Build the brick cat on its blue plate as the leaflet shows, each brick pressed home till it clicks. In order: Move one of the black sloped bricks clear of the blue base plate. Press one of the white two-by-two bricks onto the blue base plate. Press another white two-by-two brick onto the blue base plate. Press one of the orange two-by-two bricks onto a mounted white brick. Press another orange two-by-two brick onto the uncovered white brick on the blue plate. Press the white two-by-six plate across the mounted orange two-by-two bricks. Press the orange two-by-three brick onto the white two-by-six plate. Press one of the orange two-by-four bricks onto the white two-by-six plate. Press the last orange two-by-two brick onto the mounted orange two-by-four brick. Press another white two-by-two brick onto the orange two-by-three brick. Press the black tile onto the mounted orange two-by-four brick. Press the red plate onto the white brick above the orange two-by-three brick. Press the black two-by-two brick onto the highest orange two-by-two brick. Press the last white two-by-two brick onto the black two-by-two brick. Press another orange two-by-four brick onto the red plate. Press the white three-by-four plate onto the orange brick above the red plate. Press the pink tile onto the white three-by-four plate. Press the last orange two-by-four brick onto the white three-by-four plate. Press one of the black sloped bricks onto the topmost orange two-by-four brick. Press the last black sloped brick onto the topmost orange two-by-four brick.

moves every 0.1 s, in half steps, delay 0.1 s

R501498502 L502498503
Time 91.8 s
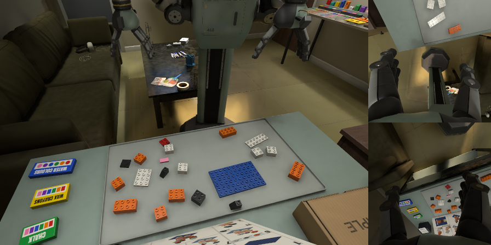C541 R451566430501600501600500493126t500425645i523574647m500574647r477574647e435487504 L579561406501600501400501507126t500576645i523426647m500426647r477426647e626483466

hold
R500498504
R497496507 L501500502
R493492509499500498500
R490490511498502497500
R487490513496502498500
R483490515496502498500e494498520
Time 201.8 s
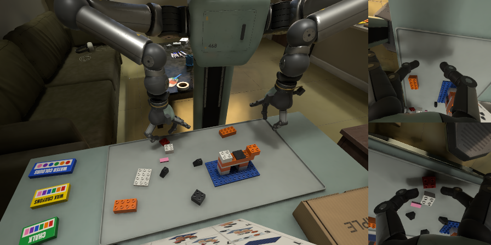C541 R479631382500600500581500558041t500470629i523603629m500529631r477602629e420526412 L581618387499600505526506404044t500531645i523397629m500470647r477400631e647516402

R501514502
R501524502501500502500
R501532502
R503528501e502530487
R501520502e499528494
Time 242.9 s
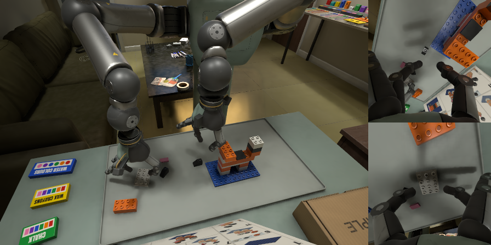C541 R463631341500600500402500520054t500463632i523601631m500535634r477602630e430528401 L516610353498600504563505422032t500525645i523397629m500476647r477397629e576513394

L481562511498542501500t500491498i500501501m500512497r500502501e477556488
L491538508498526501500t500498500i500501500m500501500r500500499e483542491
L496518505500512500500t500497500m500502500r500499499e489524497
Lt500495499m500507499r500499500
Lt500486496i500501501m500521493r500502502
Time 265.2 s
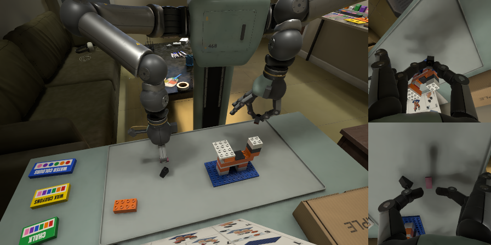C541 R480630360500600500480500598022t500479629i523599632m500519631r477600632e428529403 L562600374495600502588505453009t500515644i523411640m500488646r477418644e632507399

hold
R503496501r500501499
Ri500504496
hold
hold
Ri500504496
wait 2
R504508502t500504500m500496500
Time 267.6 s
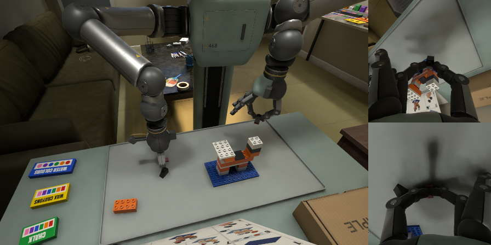C541 R478638359500600500481500598000t500492628i523598633m500505630r477602629e428532402 L562600375495600502588505453009t500515644i523411640m500488646r477418644e632507399

R489502502i500499501r500494505
R495496503
R498492504t500498500i500502499m500501499r500498502
R499488503t500492500i500504496m500509500r500503498
R501480502t500488502m500515501r500505496
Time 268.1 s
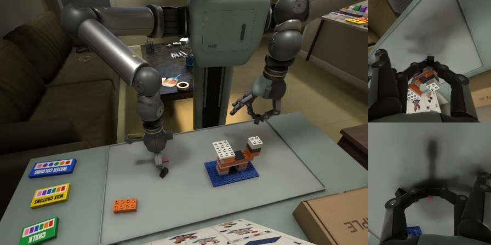C541 R476637359500600501481499598000t500490628i523597634m500505630r477598633e427532403 L562600374495600502588505453009t500515644i523411640m500488646r477418644e632507399

R501476502t500489501i500504497m500514501
R503476501
R503478501
R501482502i500504496
R501486502i500504496
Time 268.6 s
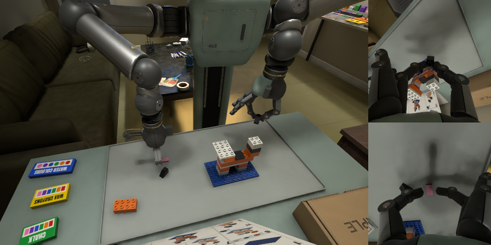C541 R476632359500600501481499598023t500479629i523599633m500520631r477602629e426529404 L562600374495600502588505453009t500515644i523411640m500488646r477418644e632507399

hold
hold
hold
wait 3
R507506503t500504500m500497500
R512514504t500506500m500495500
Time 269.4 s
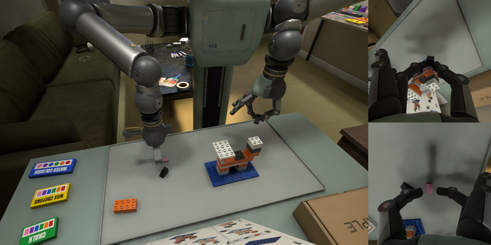C541 R476631359500600501481499598025t500478629i523599633m500520631r477602629e426529404 L562600374495600502588505453009t500515644i523411640m500488646r477418644e632507399

R512518504
R512516504498502501500t500504500m500495500
R512516504t500503500m500495500
R512516504t500503500m500495500
R507514503499500498500t500503500m500495500
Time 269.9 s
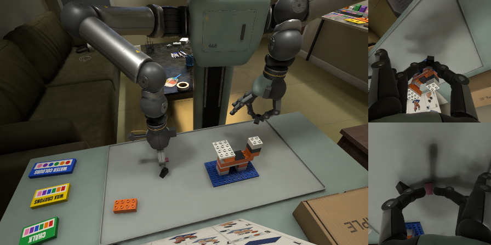C541 R479635359499600500482500598014t500483629i523599633m500515631r477602629e428531402 L562600374495600502588505453009t500515644i523411640m500488646r477418644e632507399

R504510502t500504500m500495500
R501510502t500504500m500495500
R500508500t500504500m500495500
R496506500t500503500m500496500
R491506501t500503501
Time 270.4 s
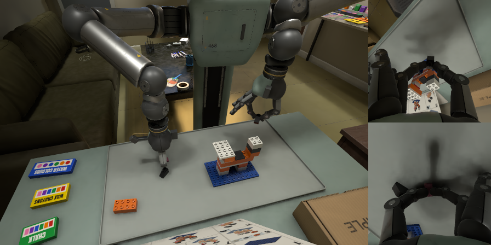C541 R480638359500600499482501598001t500489628i523599633m500508630r477602629e428533401 L562600375495600502588505453009t500515644i523411640m500488646r477418644e632507399

R481506500t500503501m500498501e499496503
R477506500t500503501e496498505
R478506502t500499501m500500501
R482506501t500500499i500503497m500497499r500498502
R488500503t500502499i500499501m500495498r500494505
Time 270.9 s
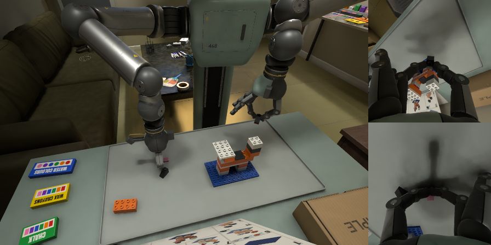C541 R476638359500600499482501598000t500492628i523599633m500505630r477602629e427532403 L562600375495600502588505453009t500515644i523411640m500488646r477418644e632507399

R495494503t500502499
R501490502t500499500i500501499m500500499r500497502
R503486501t500492500i500504497m500509500r500503498
R501482502t500488502m500515501r500506495
R501478502t500488501m500514501
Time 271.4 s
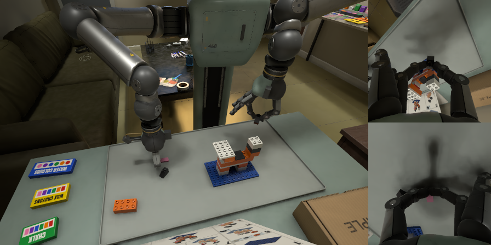C541 R475637358500600500482500598000t500489628i523597634m500506630r477598633e426531404 L562600374495600502588505453009t500515644i523411640m500488646r477418644e632507399

R501476502t500492501i500504497
R501476502t500496500
R501482502
R501488502
hold
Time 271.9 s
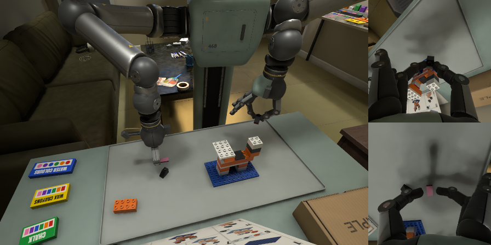C541 R475631358500600500482500598024t500479629i523602630m500520631r477603629e425529405 L562600374495600502588505453009t500515644i523411640m500488646r477418644e632507399

Ri500502498
hold
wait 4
R515498505
R530498508
R535498507501498502500
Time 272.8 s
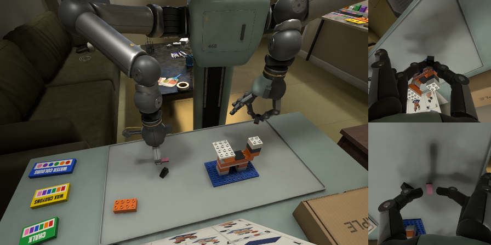C541 R477631359500600500482500598025t500478629i523601631m500520631r477603629e426529405 L562600375495600502588505453009t500515644i523411640m500488646r477418644e632507399

R533500508
R522500505
hold
hold
hold
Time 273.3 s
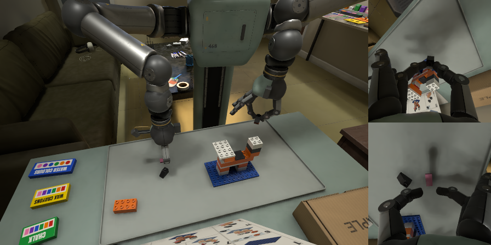C541 R482631360499600500481500598025t500478629i523601631m500520631r477603629e430529401 L562600374495600502588505453009t500515644i523411640m500488646r477418644e632507399

hold
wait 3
R499506503t500504500i500502498m500496500
R497512502t500505500m500495500
R497516502m500495500
R497516502t500504500m500495500
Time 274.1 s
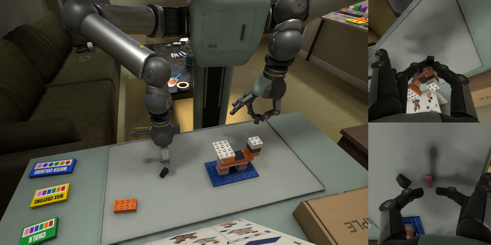C541 R482632360500600500481500598022t500479629i523601631m500519631r477603629e429530401 L562600375495600502588505453009t500515644i523411640m500488646r477418644e632507399

R497516502499500498500t500503500m500495500
R497516502t500503500m500495500e501506497
R499514503t500504500m500495500e506502494
R501510502t500504500m500495500
R503508501t500504500m500495500
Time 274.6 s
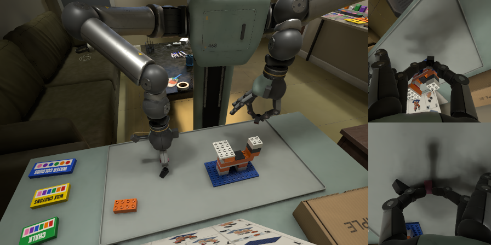C541 R481637360500600500481500598008t500485629i523600631m500511631r477603629e429531401 L562600375495600502588505453009t500515644i523411640m500488646r477418644e632507399

R503506501t500504500m500495500
R504506502t500504500m500496500
R509506504
R517504506t500503501
R522504510t500503501
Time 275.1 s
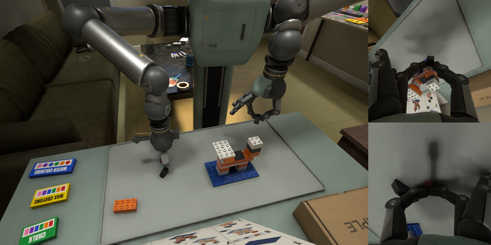C541 R481638359500600499481501598000t500491628i523600631m500505630r477603629e429532400 L562600375495600502588505453009t500515644i523411640m500488646r477418644e632507398

R521504508t500499500i500502498m500499500
R516504507t500501499i500499500m500495498r500496504
R508500505t500502498i500496503r500494505
R503492505t500502499m500495498
R502490503t500499500i500502498m500500499r500498502
